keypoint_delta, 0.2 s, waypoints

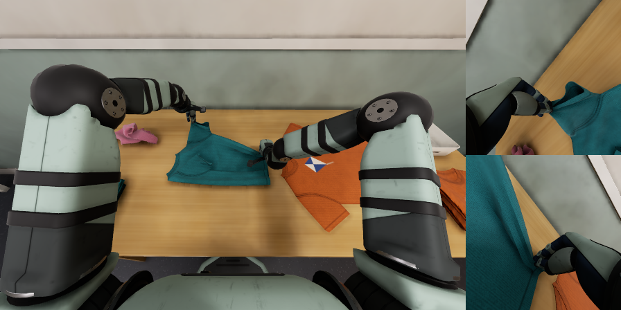R 132 558 446, 0 96 28, 0 -28 96, 0, tips 11 35 103, 18 38 104, 3 41 106, -11 38 102. L -171 445 539, 0 100 0, -1 0 -100, 0, tips 9 -34 106, 15 -41 105, 2 -44 107, -11 -38 102. Base. Head 0 52. Camera 584, 0 79 61, 100 0 0

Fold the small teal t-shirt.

R500500500t510538472i496476484m502485491r500500500 L500496476500500495500500504t506478492i502510496m502509495r500499500 B500500500
